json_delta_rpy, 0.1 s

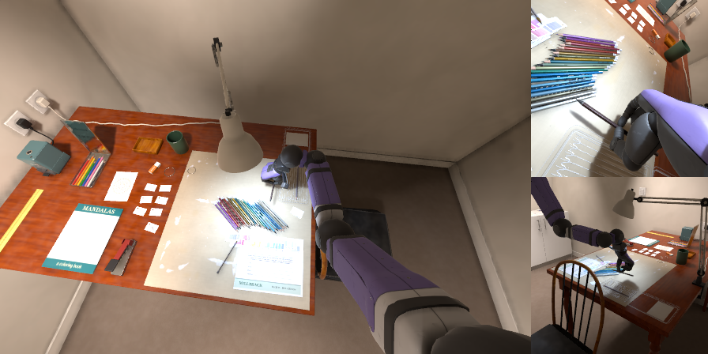R 225 -447 51, -30 -2 -96, 95 -11 -29, 0, tips 18 38 104, 20 53 103, 7 32 73, -8 29 67, -17 31 58. Base. Camera 209 -63 841, 7 -46 -89, -99 -14 0

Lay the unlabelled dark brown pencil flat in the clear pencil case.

{"arm": {"position": {"x": -15.5, "y": -10.7, "z": -2.3}, "rotation": {"roll": 0.7, "pitch": 0.6, "yaw": 1.5}}}
